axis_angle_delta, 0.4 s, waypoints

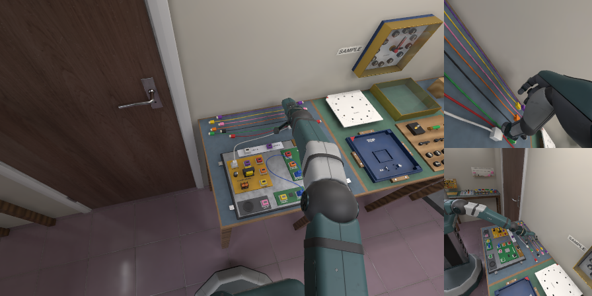R 376 778 25, 35 23 -91, 5 96 27, 46, tips 13 5 122, 15 89 123, 7 43 74. Base. Head 77 58. Camera -45 240 742, 11 51 -85, 98 -22 0

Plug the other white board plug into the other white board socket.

position: -0.1 0.9 -1.1; rotation: -0.04 0.00 1.00 0.5; gripper: 4.5; thumb: 0.1 0.0 0.0; index: 0.0 -0.1 0.0; middle: -0.1 0.0 0.0
head: -0.1 0.0
